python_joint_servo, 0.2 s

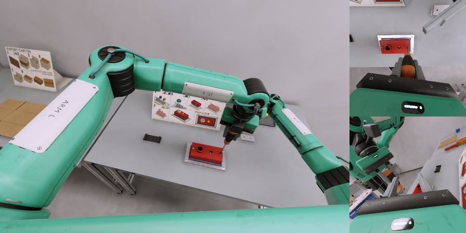R joints 31 45 -27 78 -38 100 -64, 533 -286 223, -35 94 2, 86 33 -39, 55. L joints 96 -14 -100 84 -83 79 71, 433 -236 218, 0 0 -100, -44 -90 0, 29. Torso joints 746. Base. Head -2 49. Camera 133 -6 684, 66 -3 -75, -4 -100 0
right.servo_j([0.540, 0.786, -0.477, 1.362, -0.658, 1.751, -1.124])
right.gripper.move(0.055)
left.servo_j([1.677, -0.252, -1.742, 1.458, -1.452, 1.383, 1.232])
left.gripper.move(0.029)
torso.move(0.746)
base.move(0.000, 0.000, 0.000)
head.move(-0.040, 0.849)

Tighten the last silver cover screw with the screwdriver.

right.servo_j([0.541, 0.785, -0.477, 1.361, -0.657, 1.752, -1.124])
left.servo_j([1.659, -0.249, -1.732, 1.461, -1.475, 1.393, 0.714])
left.gripper.move(0.000)
head.move(-0.041, 0.849)
